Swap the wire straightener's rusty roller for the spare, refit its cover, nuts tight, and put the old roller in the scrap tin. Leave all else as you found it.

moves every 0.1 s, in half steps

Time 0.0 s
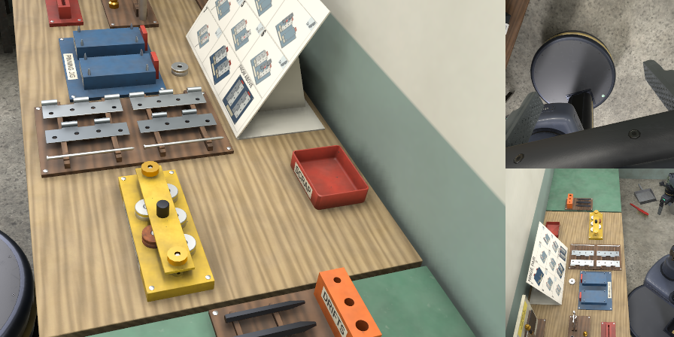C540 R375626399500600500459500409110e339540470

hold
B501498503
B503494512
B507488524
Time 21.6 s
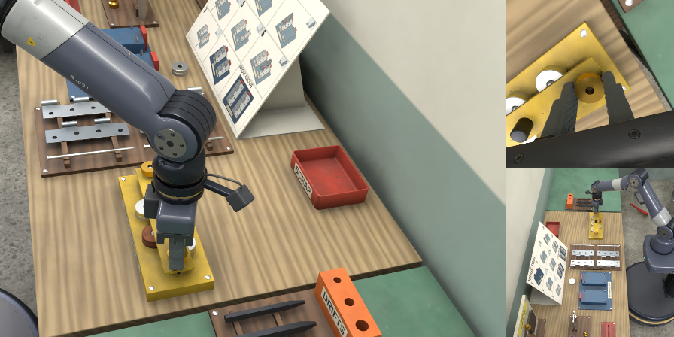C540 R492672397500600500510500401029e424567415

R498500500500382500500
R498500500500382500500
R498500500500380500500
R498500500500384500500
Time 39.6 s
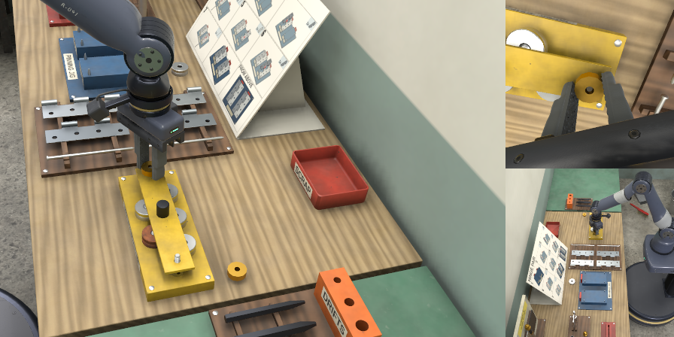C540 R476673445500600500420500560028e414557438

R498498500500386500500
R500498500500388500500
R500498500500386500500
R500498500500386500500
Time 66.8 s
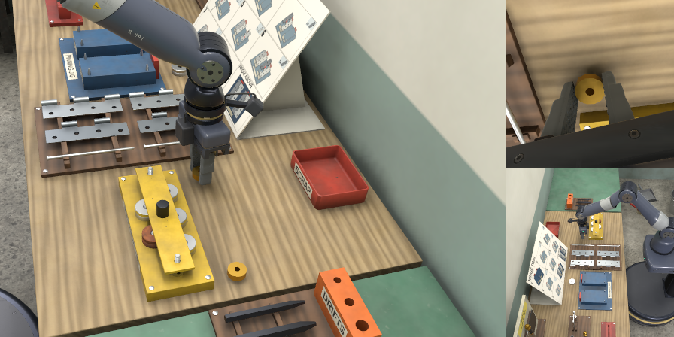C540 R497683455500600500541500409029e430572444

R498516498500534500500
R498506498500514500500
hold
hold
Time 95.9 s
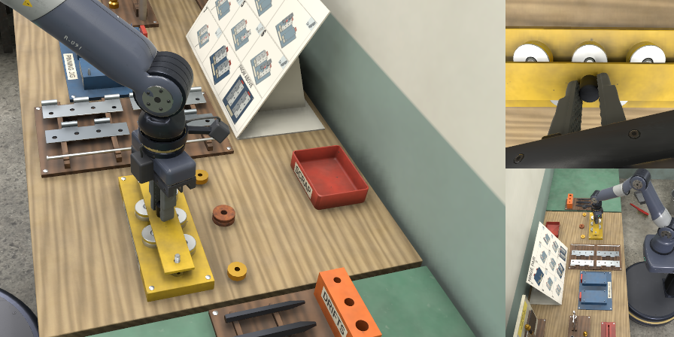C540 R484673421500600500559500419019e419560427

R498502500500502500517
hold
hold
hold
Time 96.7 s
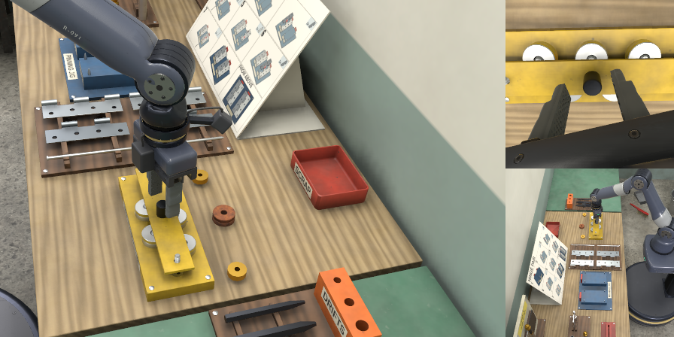C540 R484668422500600500555500417046e417559428

R527470572500514500500
R538482597500518500500
R541494602500518500500
R540512599502518500500
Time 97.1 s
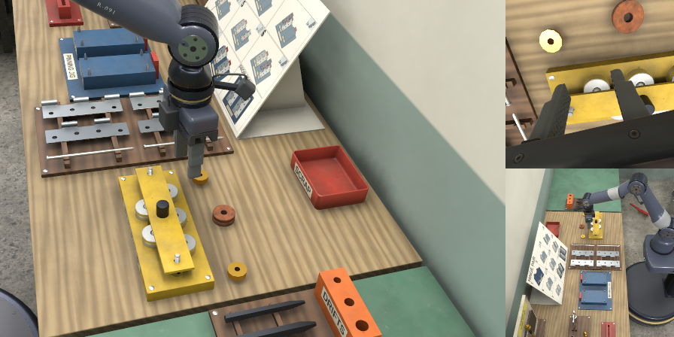C540 R492665443500600500544500410046e420561436

R535530591502518500500
R523544563500518500500
R511550527500516498500
R501536504502510498500
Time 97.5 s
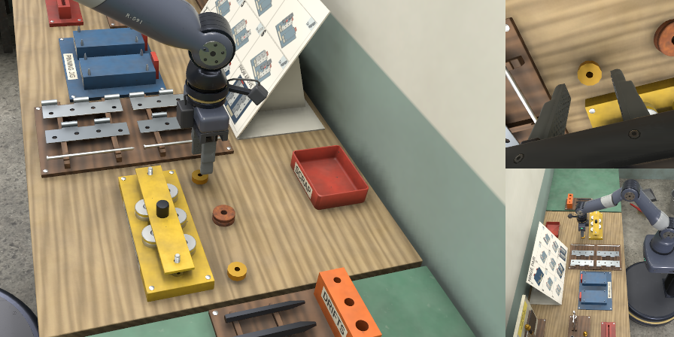C540 R497675455500600500532500405046e427569443

hold
R498500498
hold
hold
R498512498
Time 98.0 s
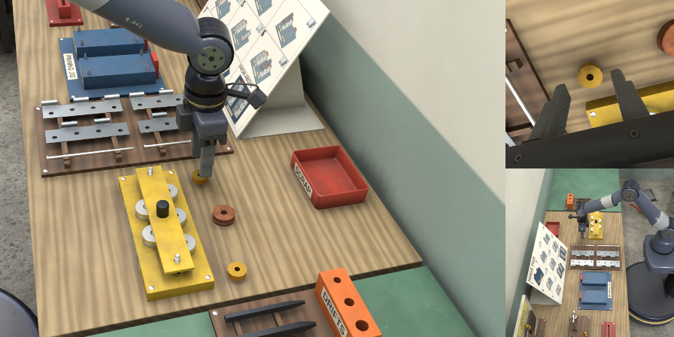C540 R497676455500600500532500405046e428569443

R498530498500502500500
R498538500
R498534500500500500460
R498522500500500500460
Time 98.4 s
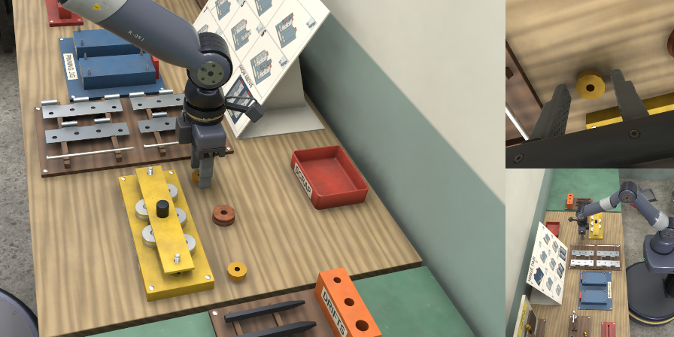C540 R497683455500600500531500405041e431573444

R498508498500500500460
hold
hold
hold
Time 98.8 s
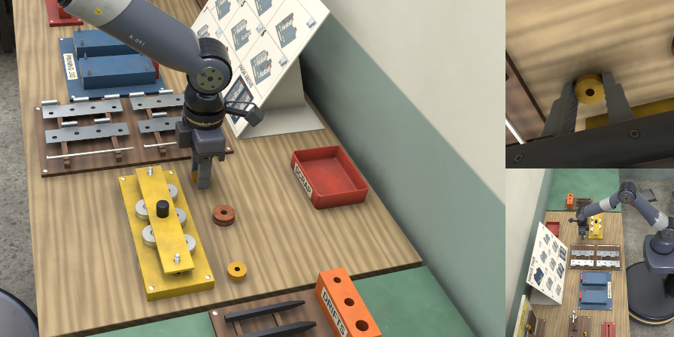C540 R497685455500600500531500405029e431573444

R498484500500470500500
R498468500500438500500
R498456498500416500500
R498454498500406500500
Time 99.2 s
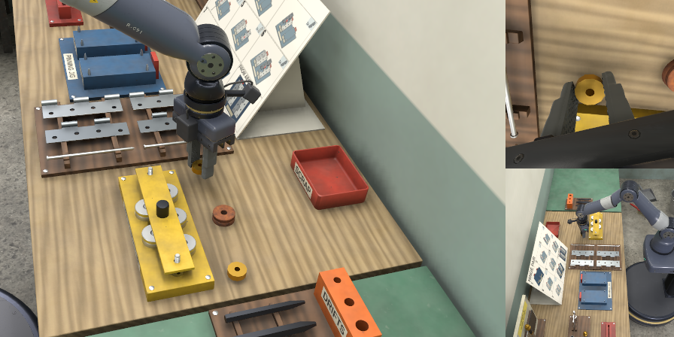C540 R496678455500600500573500431029e429571444

R498448498500402500500
R493444495500400500500
R480446489500398500500
R464458482500398500500
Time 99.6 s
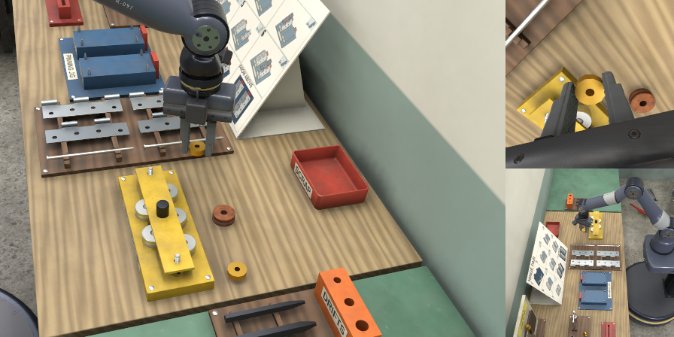C540 R494667453500600500600500501029e423565443

R453474478500400500500
R447488475500400502500
R447496475500400502500
R449498475500398500500
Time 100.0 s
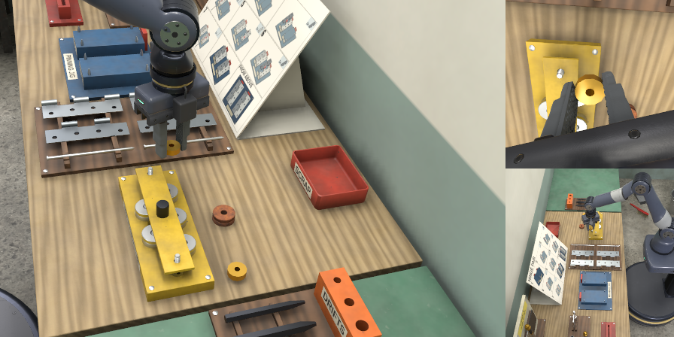C540 R482665448500600500571500570029e415557440

R453502478500398500500
R462506482500404500500
R478516490500428500500
R489524494500456500500
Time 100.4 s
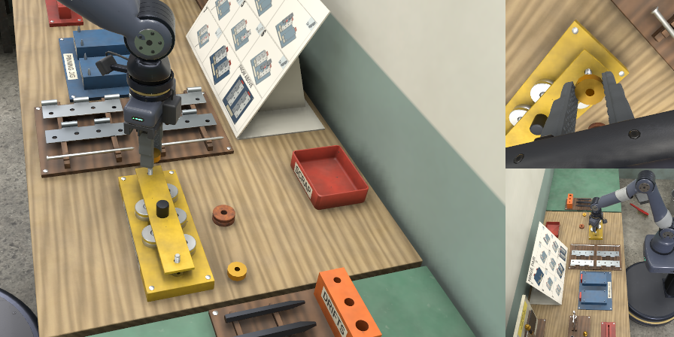C540 R476667445500600500517500598029e411554438

R497518496500480500500
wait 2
R498498500500500500500
hold
R498500500
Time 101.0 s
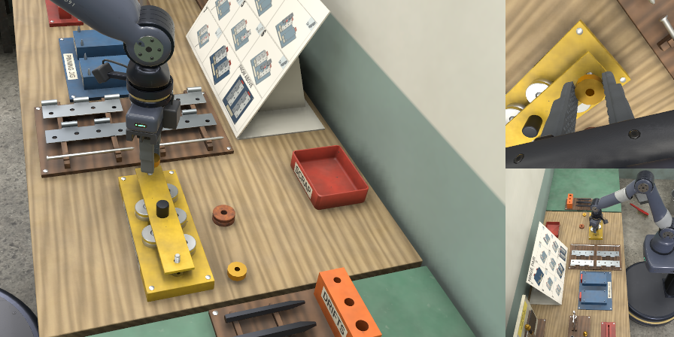C540 R476669444500600500512500599029e412555438

R496504501
R496506501
R498508500
R500510498
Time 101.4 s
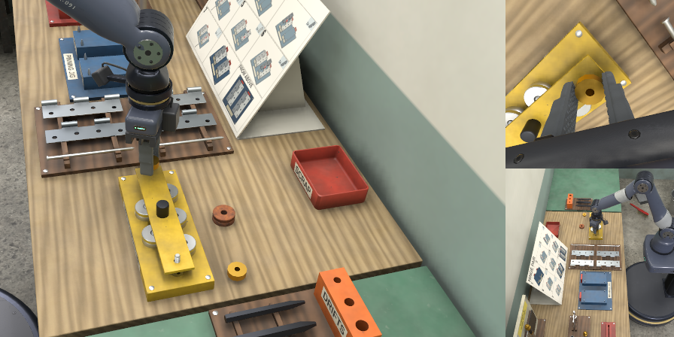C540 R476671445500600500512500599029e413556438

R500510498
R498508498
R498504500
hold
hold
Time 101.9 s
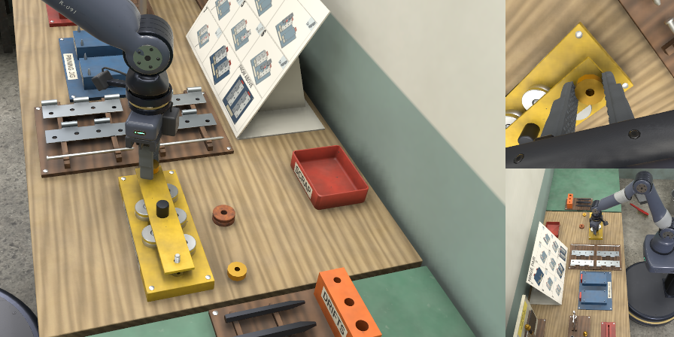C540 R476672445500600500512500599029e414556438

R500500500500550500500
R500500500500600500500
R500500500500616500500
R500500500500616500500
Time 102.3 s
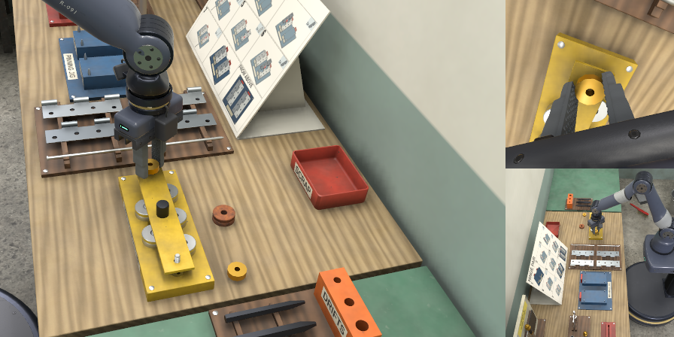C540 R476672445500600500566500576029e414556438

R498500498500618500500
R498500498500618500500
R498500498500620500500
R498500498500620500500
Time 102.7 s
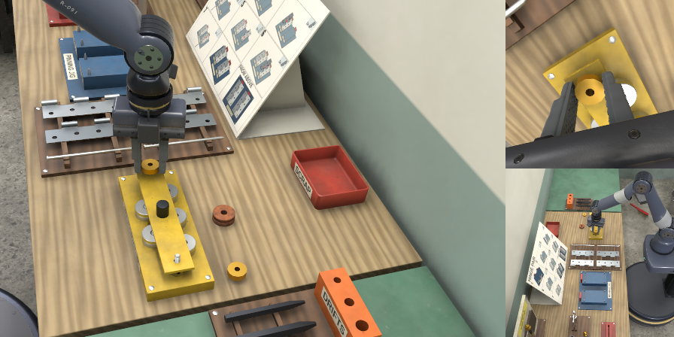C540 R476672445500600500600500495029e414556438

R498500498500616500500
R498500498500616500500
R498500498500618500500
R496500499500616500500
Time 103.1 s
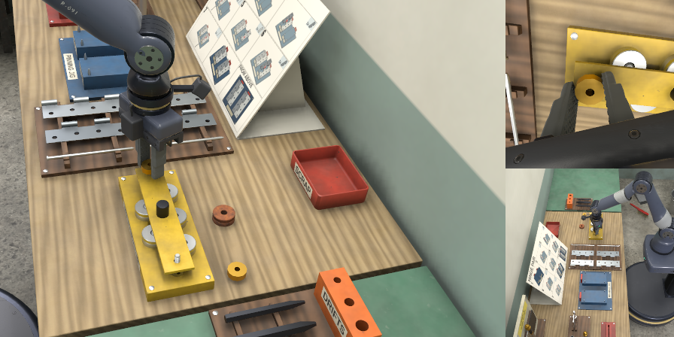C540 R476672445500600500558500419029e414557438

R496500499500618500500
R496500499500618500500
R496500501500620500500
R496500501500618500500
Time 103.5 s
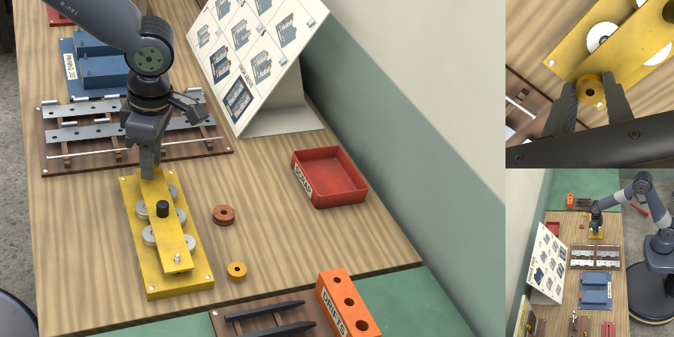C540 R476673444500600500473500404029e414556438

R496500501500618500500
R496500501500618500500
R496500501500616500500
R496500501500616500500
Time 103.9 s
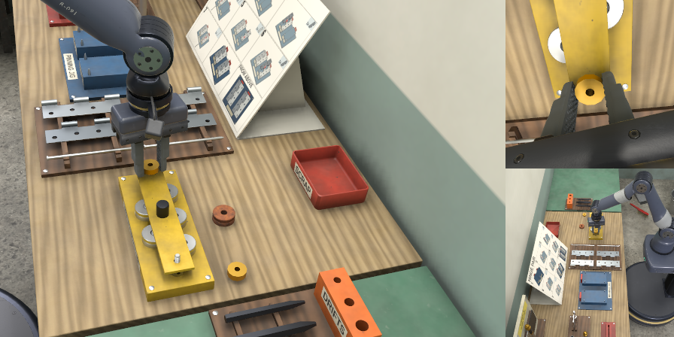C540 R476673444500600500408500462029e414556438

R496500501500616500500
R496500503500618500500
R498500502500616502500
R498500502500618502500
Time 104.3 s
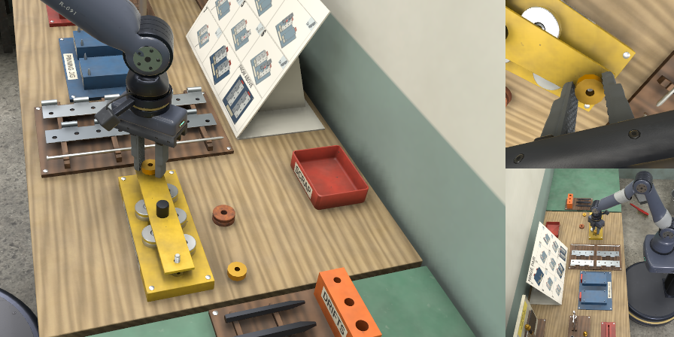C540 R476673444500600500412500548029e414556438

R498500502500618500500
R498500502500610500510
R498500500500568500508
hold
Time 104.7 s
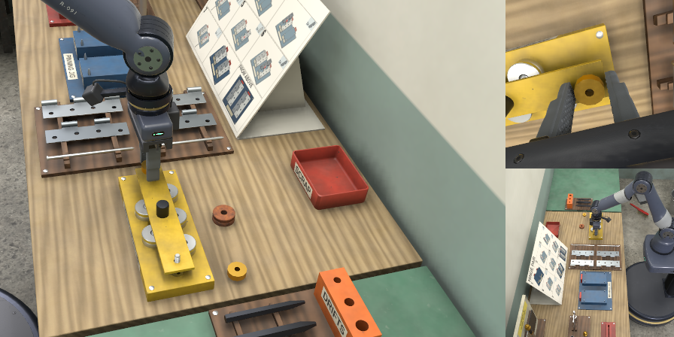C540 R475673445500600500468500595037e414556438

R500498500500504500500
R500498500500492500500
R500498500500450500500
R498498500500404500500
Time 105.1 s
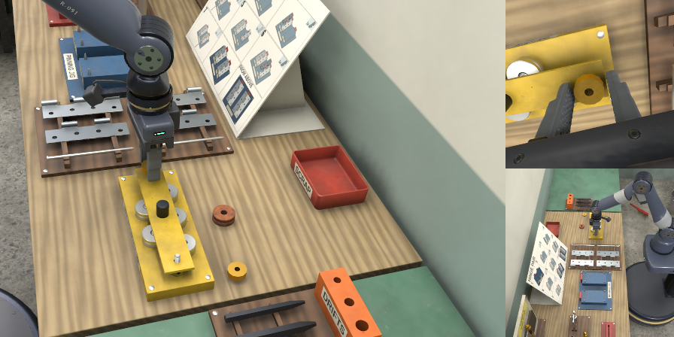C540 R476673445500600500455500589037e414557438

R498498500500384500500
R500498498500382500500
R500498498500382500500
R500498498500384500500
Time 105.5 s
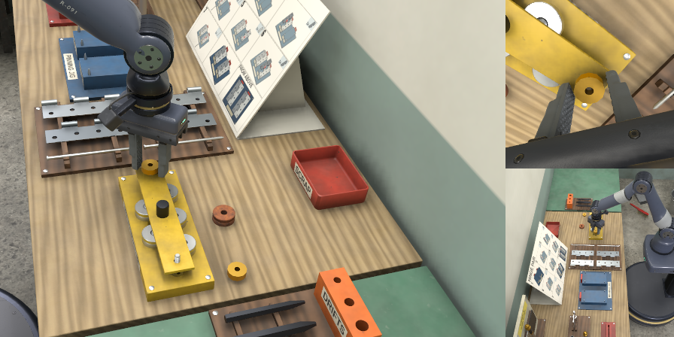C540 R476673445500600500402500521037e414556438

R500498500500382502500
R500498500500382502500
R498500498502380500500
R498500498502382500500
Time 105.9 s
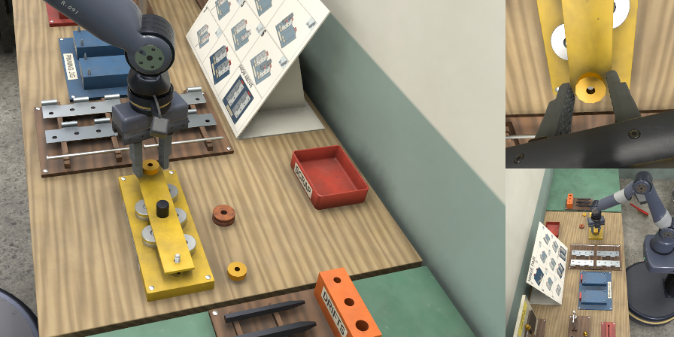C540 R476672445500600500423500436037e414556438

R498498500500382500500
R500498500500382500500
R500500498500382500500
R498500498500384500500
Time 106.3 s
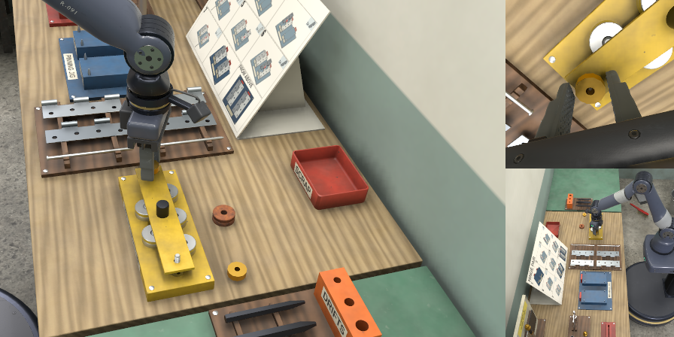C540 R476672445500600500502500400037e414556438

R498498500500384500500
R498498500500382500500
R500500500500382500500
R500500498500384500500
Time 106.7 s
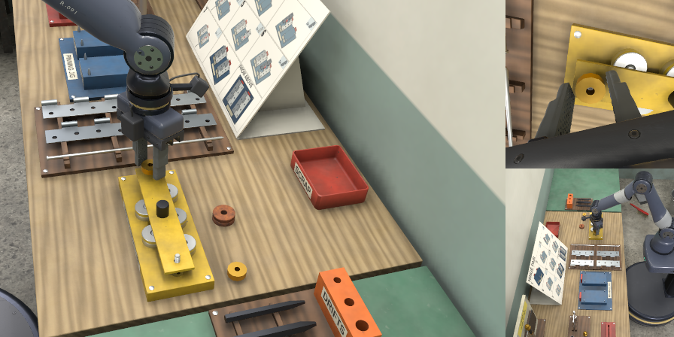C540 R476672445500600500579500439037e414556438

R498498498500382500500
R498498498500384500500
R500498500500384500500
R500500500500382500500
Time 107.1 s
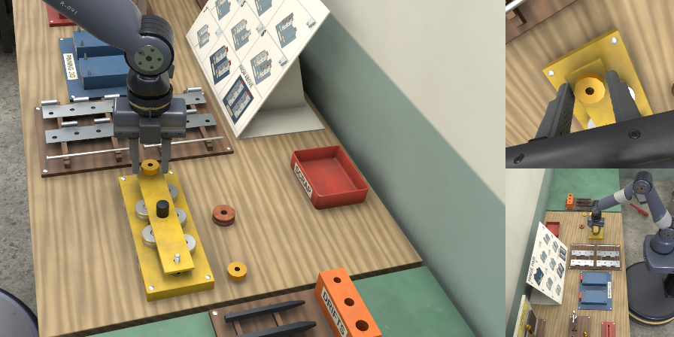C540 R476672445500600500597500524037e414556438

R498500500500382500500
R498500498500382500500
R498498498500382500500
R500498498500388500463
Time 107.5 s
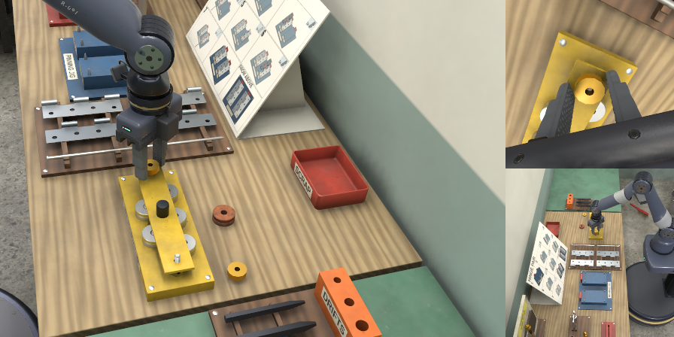C540 R476672445500600500541500591037e414557438

R500498500500432500500
R498500500502478500500
hold
R498500500500500500500
hold
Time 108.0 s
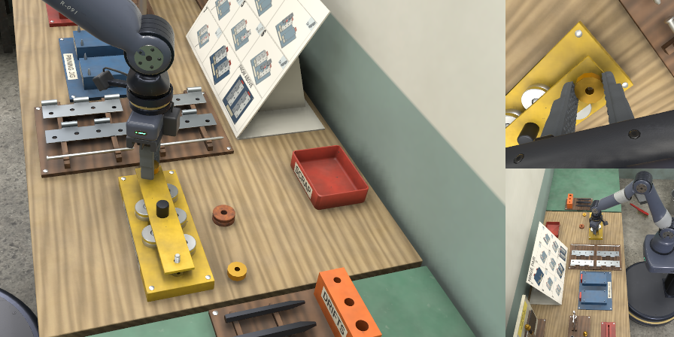C540 R476672445500600500512500599029e414556438

hold
R498500500500550500500
R498500500500600500500
R498500500500616500500
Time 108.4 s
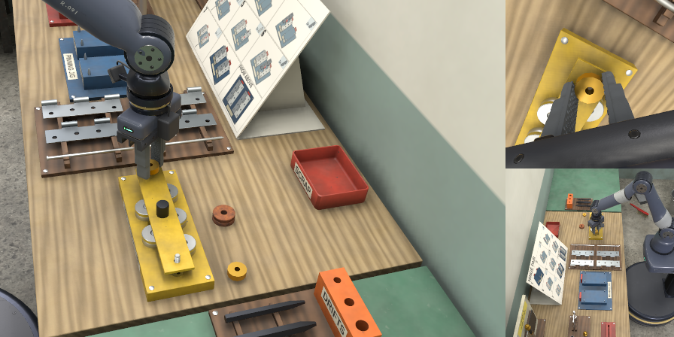C540 R476672444500600500556500583029e414556438

R498500500500620500500
R498500500500620500500
R498500500500618500500
R498500500500618500500
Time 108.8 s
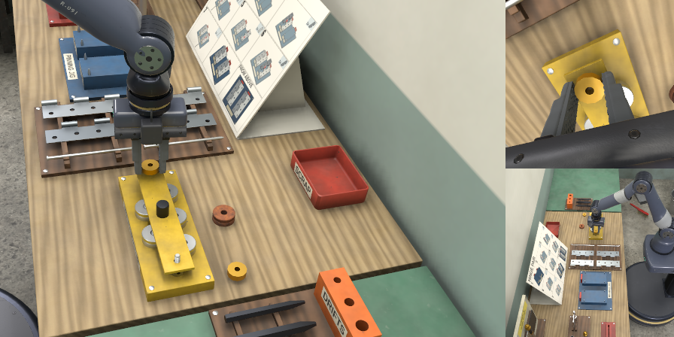C540 R476672444500600500600500507029e414557438

R498500500500620500500
R498500500500618500500
R500500500500618500500
R500500500500616500500
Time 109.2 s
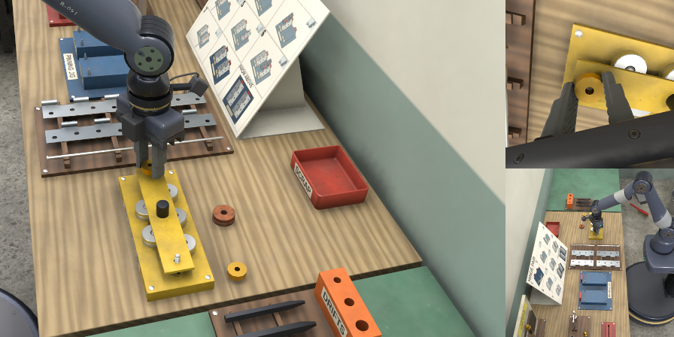C540 R476673444500600501567501426029e414557438

R500500500498618500500
R500500500498618500500
R500500500500618498500
R500500500500620498500
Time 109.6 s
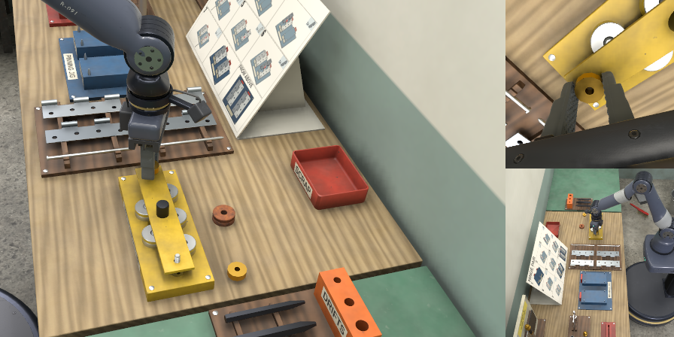C540 R476673445500600500484500401029e414557438

R500500500500618500500
R500500500500618500500
R500500500498620500500
R500500500498620500500
